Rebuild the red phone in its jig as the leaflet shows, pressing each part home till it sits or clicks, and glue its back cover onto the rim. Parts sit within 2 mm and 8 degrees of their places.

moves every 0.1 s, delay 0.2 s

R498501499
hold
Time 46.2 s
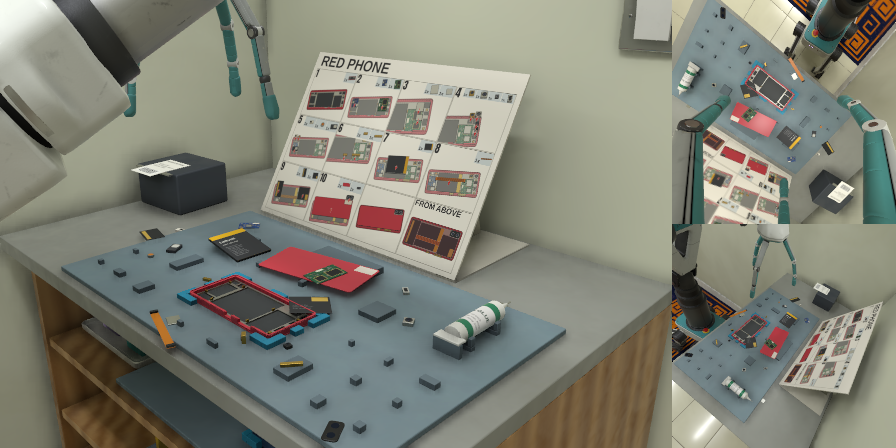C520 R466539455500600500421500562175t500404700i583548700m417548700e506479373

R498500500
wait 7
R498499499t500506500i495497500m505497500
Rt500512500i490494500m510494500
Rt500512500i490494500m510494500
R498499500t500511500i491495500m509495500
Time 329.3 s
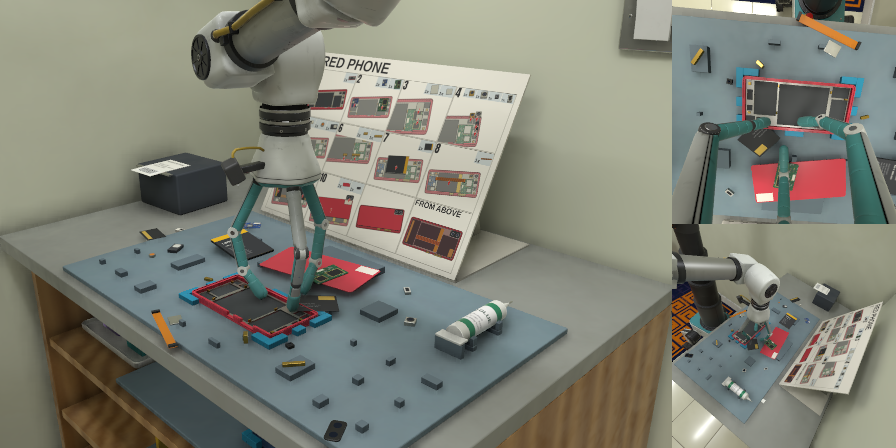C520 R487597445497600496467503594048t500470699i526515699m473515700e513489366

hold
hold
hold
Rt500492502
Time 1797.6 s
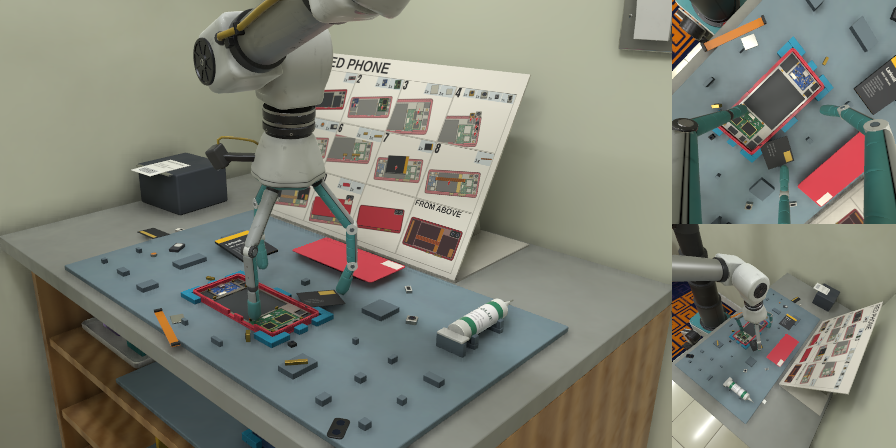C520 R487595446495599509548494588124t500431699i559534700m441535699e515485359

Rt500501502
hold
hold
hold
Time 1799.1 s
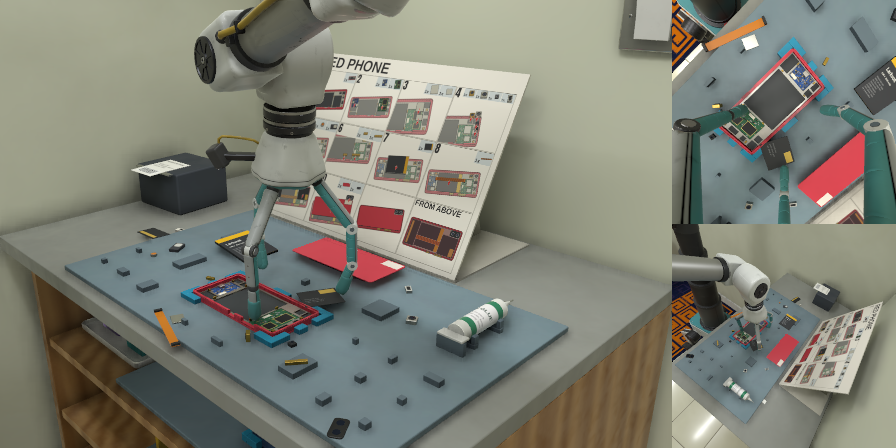C520 R487595446495599509547495588124t500431700i559534700m441535699e515485359

R500497498503503498500
Rt500499500
hold
hold
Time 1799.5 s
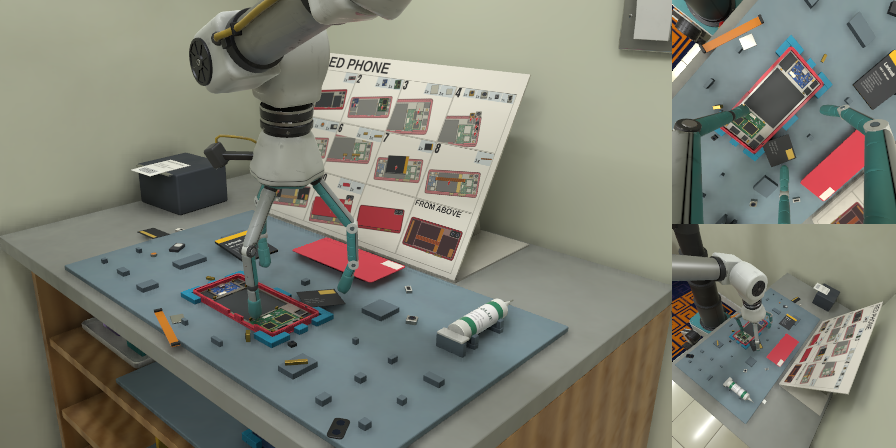C520 R487594446497599511551492586122t500433700i559534700m441535699e515485357

hold
R498501500
hold
hold
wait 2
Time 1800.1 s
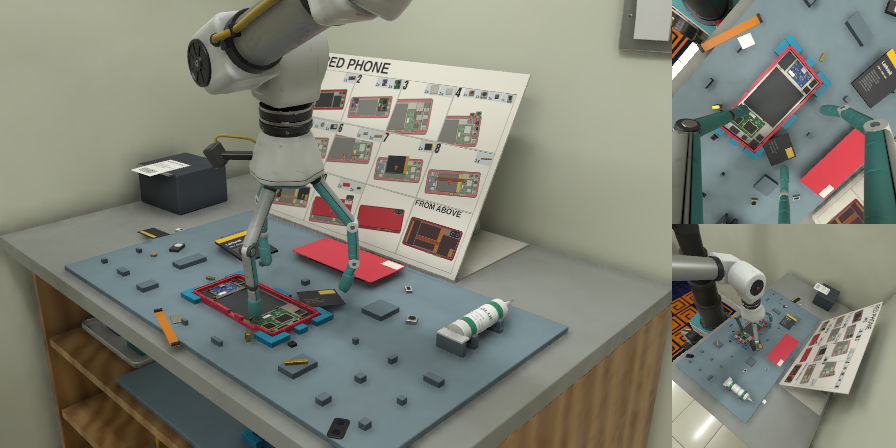C520 R488594446498599512551491585123t500432700i559534700m441535699e515486356

R498505500
R498509500e499502507
R497510501499497501500
R497510501500495500500t500499500
hold
R497509499
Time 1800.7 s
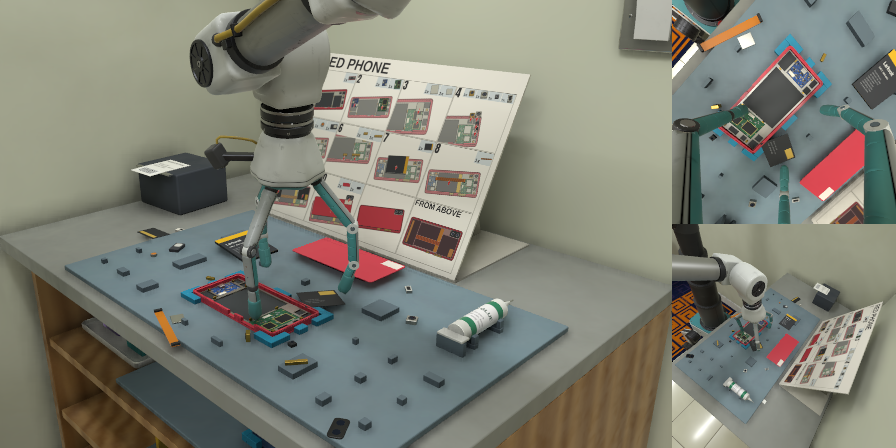C520 R487595446496599511550493586124t500432699i559534700m441535699e515485358

hold
hold
R498508498
hold
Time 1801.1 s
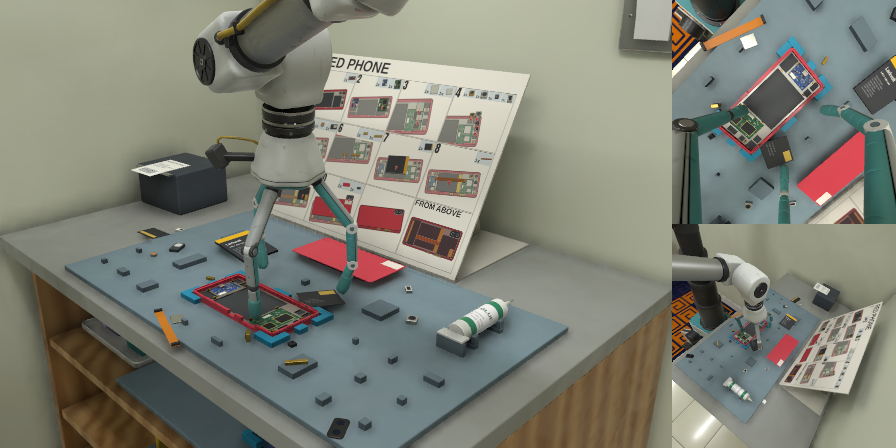C520 R487595447495599509547494588124t500432699i559534700m441535699e515485359

hold
hold
hold
hold
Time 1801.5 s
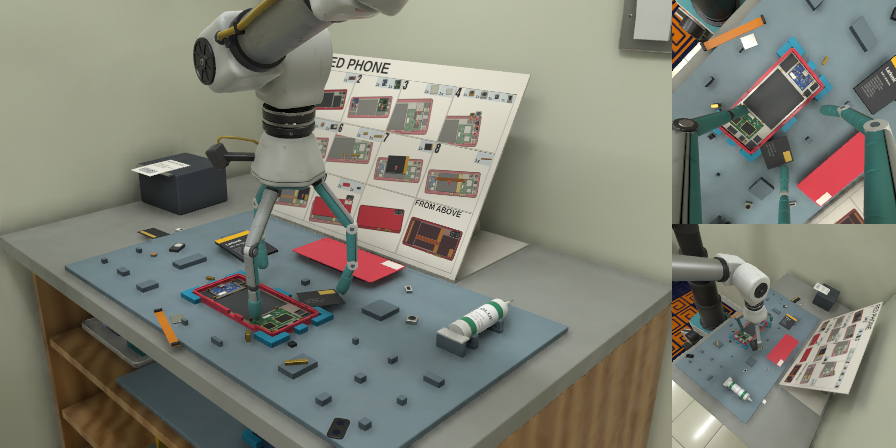C520 R487595447495599509547494588124t500432699i559534700m441535699e515485359

Rt500499502
hold
hold
hold
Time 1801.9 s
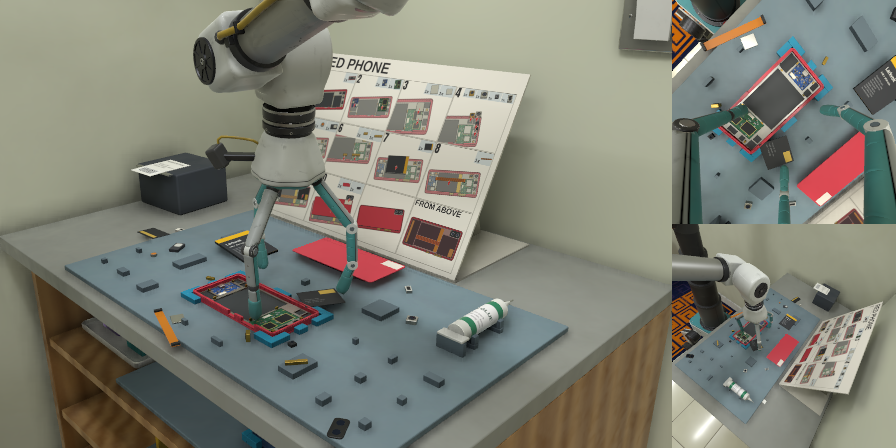C520 R487595447495599509547494588124t500432700i559534700m441535699e515485359

hold
Rt500499500
hold
R498508498
R499503497503503498500
R500498496503505497500
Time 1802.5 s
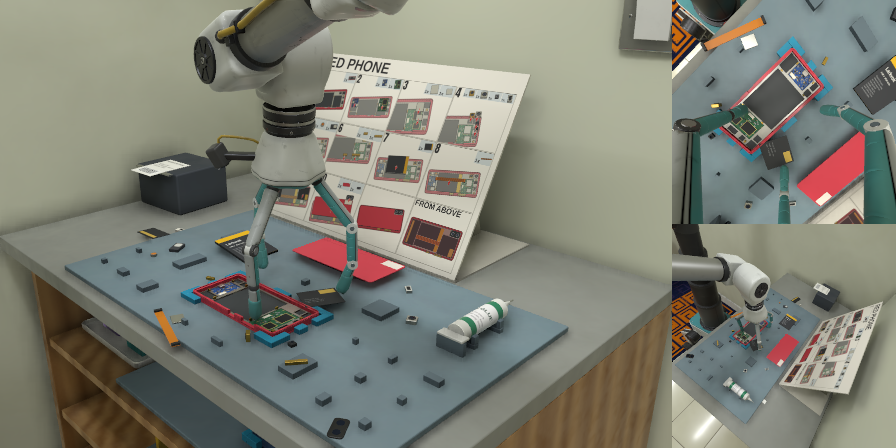C520 R487595447495599509547494588124t500432700i559534700m441535699e515485360

R500497496
R499497497503503498500
hold
R498501499
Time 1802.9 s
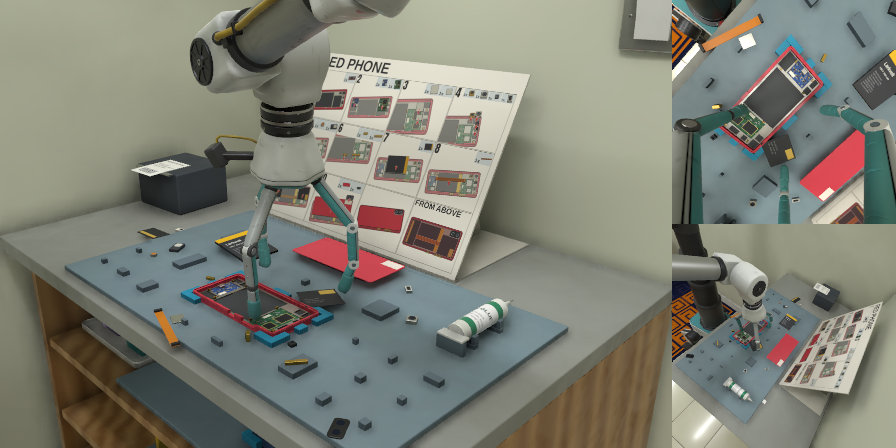C520 R488594446497599511551492586124t500431700i559534700m441535699e515485358

R498505500500500500500
R498509500
R498510501499497501500t500501500
R497510501500495500500t500501500
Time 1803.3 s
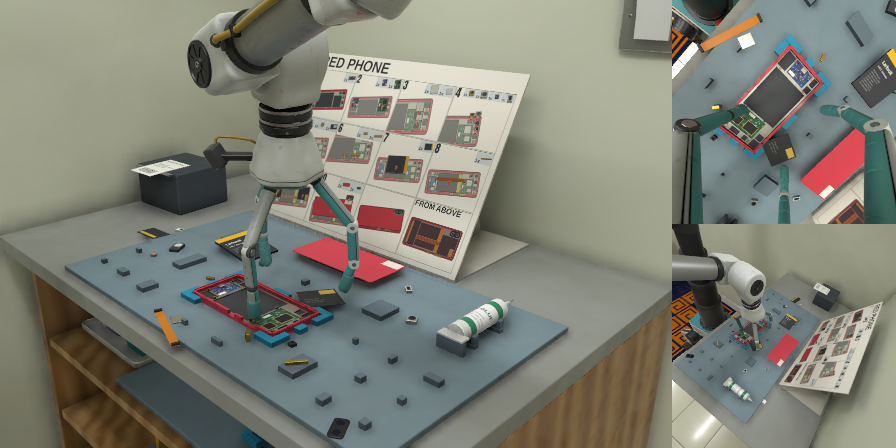C520 R488594446497599512551491585124t500431700i559534700m441535699e515485357

R497509501t500501500
hold
R498508499
Rt500502501
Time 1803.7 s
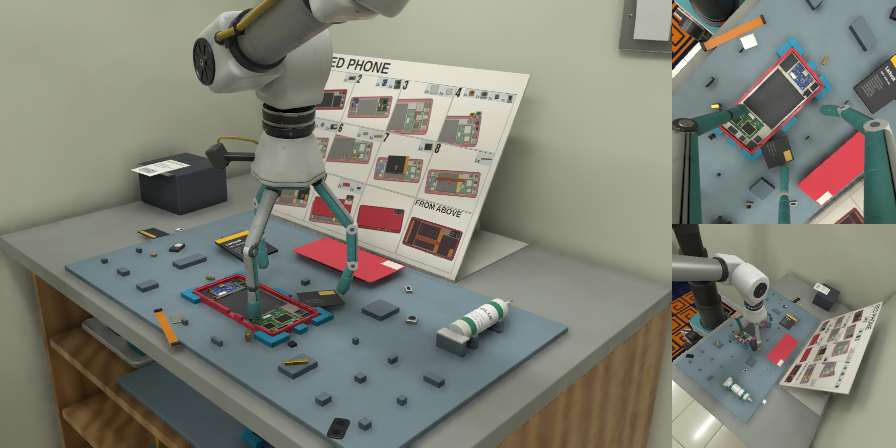C520 R487595447495599509548494588124t500431699i559534700m441535699e515485359

hold
hold
Rt500502501
hold
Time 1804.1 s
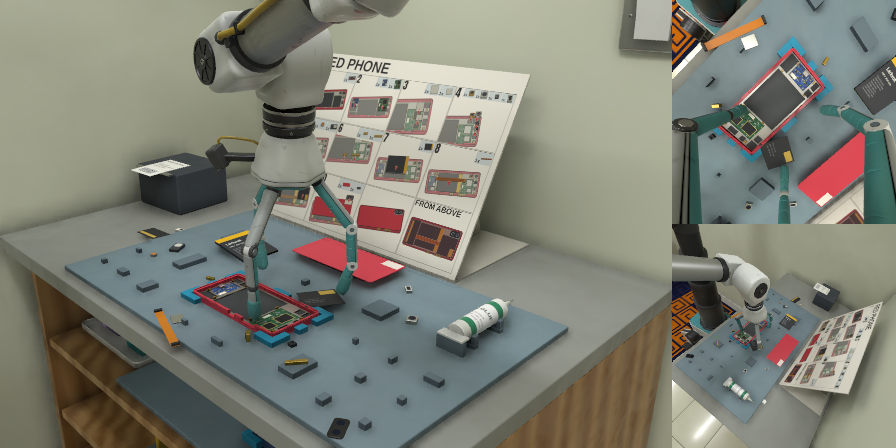C520 R487595447495599509547495588124t500431699i559534700m441535699e515485359

hold
hold
hold
Rt500502502
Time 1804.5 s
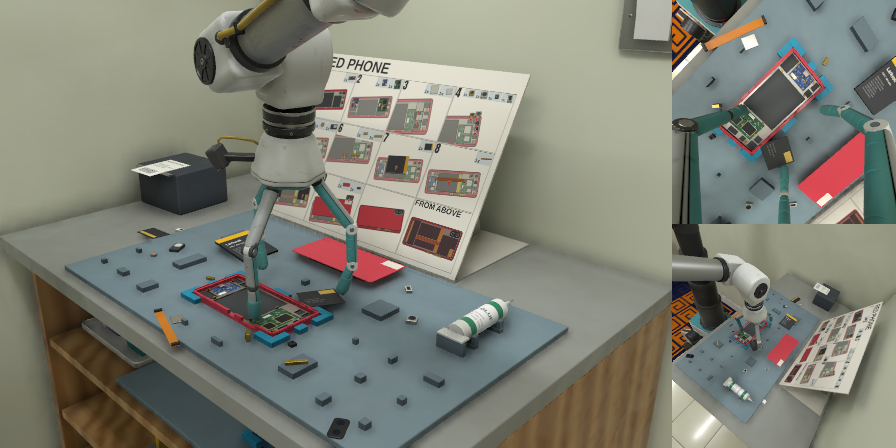C520 R487595447495599509547495588124t500431699i559534700m441535699e515485359

hold
hold
Rt500503501
hold
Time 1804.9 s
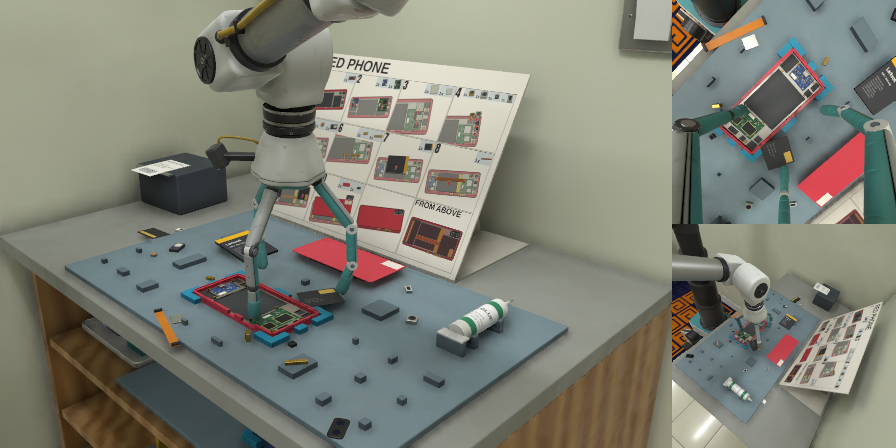C520 R487595446495599509547495588124t500431700i559534700m441535699e515485359

hold
R499507499
R500502498503503497500
R500498497504505497500
R500497497
R500497498503503498500t500502500
hold
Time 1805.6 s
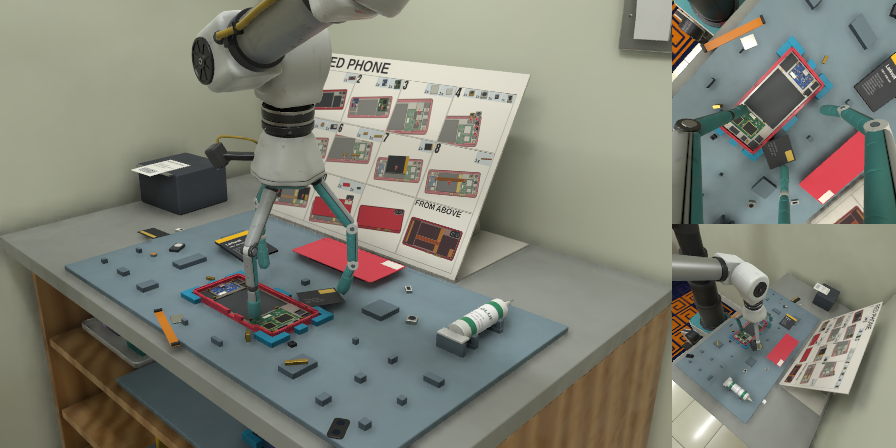C520 R487595446496599510550493586123t500432700i559534700m441535699e515485358

R499500500t500499500
R498505500t500498500
R498509500500500500500t500498499
R498509500
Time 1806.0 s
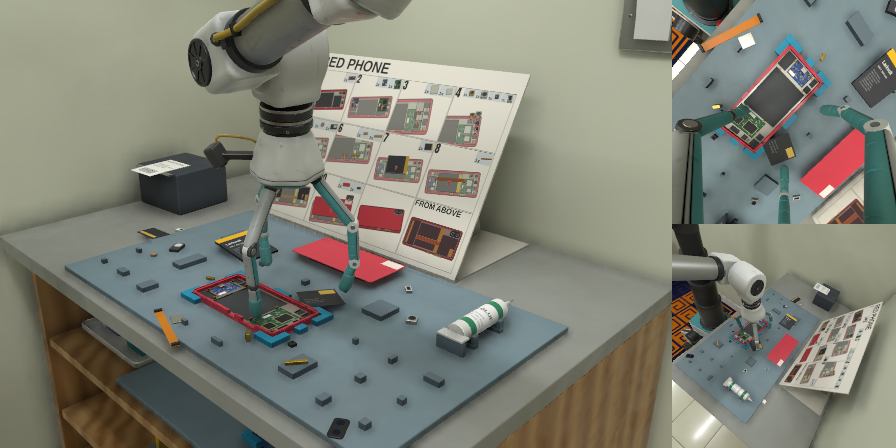C520 R488594446497599512551491585123t500433700i559534700m441535699e515485356

hold
Rt500497500
hold
hold
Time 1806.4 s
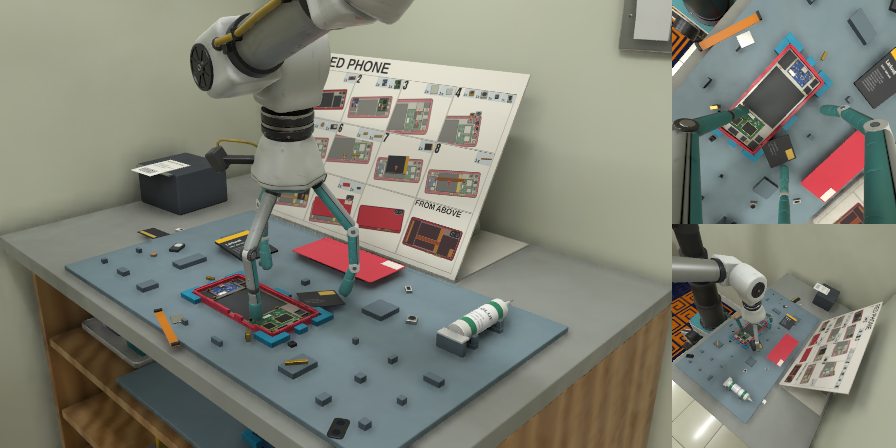C520 R488596446497599511551492586122t500433699i559534700m441535699e514486357

R497505500501498500500t500496501
R496506500501496500500
R496506500501496499500
R496506499501497499500t500496500
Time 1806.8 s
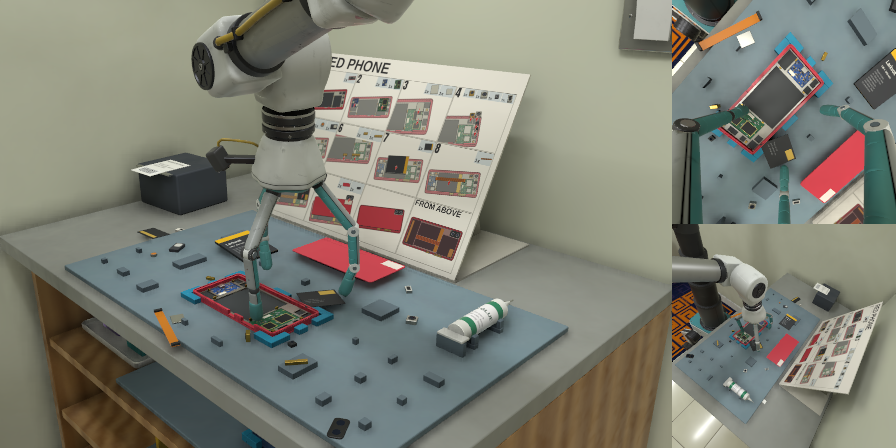C520 R488596446496599511550493586123t500433700i559534700m441535699e514486358

hold
hold
hold
hold
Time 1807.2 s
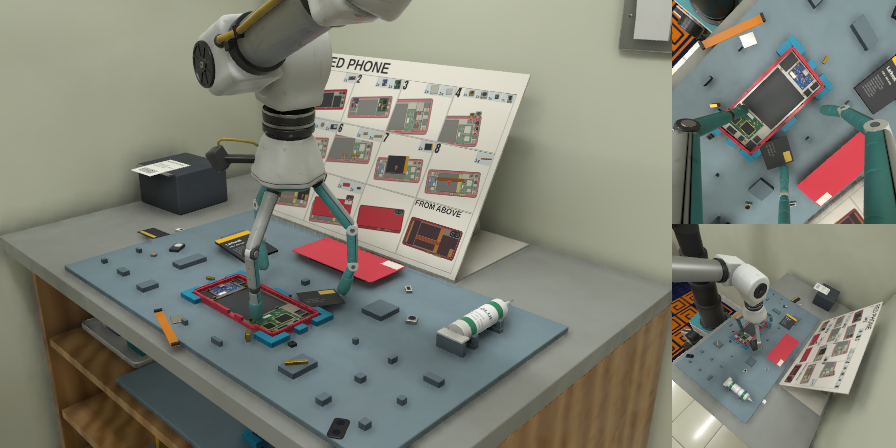C520 R487596447496599510547493588123t500432700i559534700m441535699e514486359

Rt500496500
hold
Rt500495500
hold
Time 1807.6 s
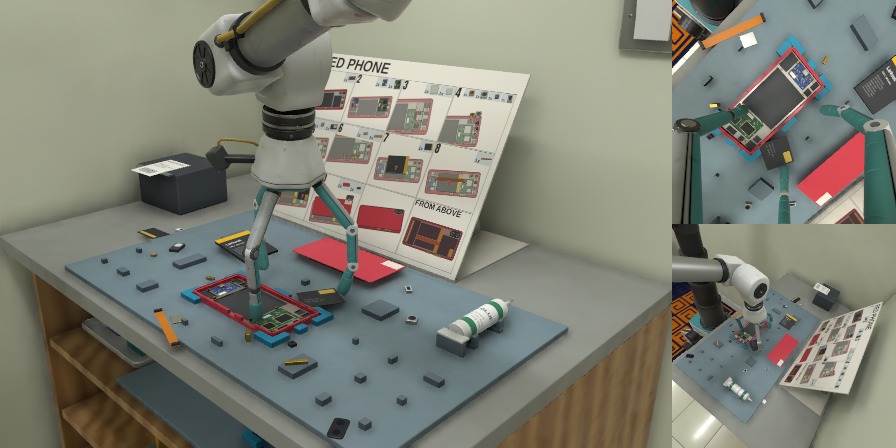C520 R487596447496599510547493588123t500432700i559534700m441535699e514486359

Rt500495499
hold
hold
Rt500495500
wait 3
R497504497
R498500497502503499500e501498498
R499495496502505498500
R499494497t500495500
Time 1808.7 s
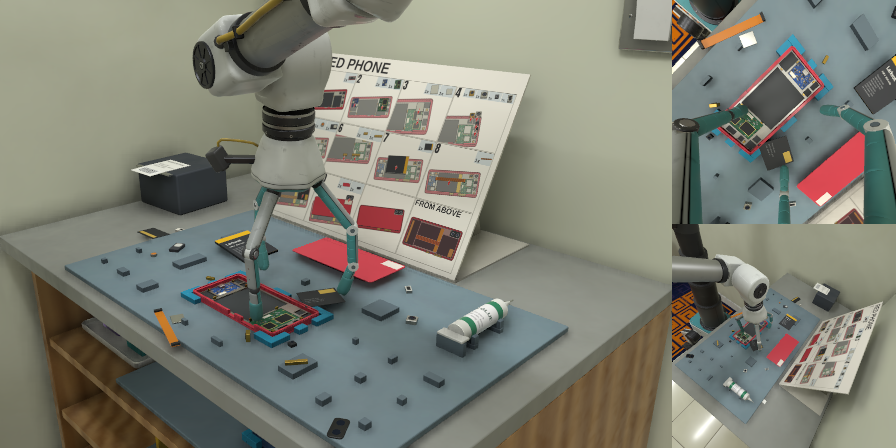C520 R487596447496599510547493588123t500432699i559534700m441535699e514486359

hold
R499498499t500501500
Rt500504500
R499505500t500504500
